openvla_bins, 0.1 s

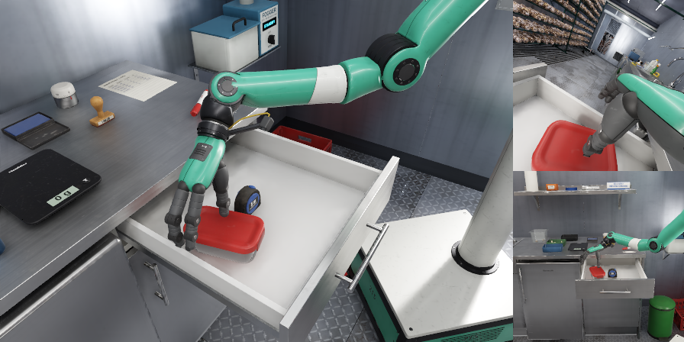R -99 103 740, 1 92 39, -46 35 -82, 111, tips 21 -8 153, 30 123 155, 6 124 155. Camera 660, -4 -78 -62

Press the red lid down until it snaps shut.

128 132 131 126 128 132 238 128 128 128 128 128 128 128 128 128
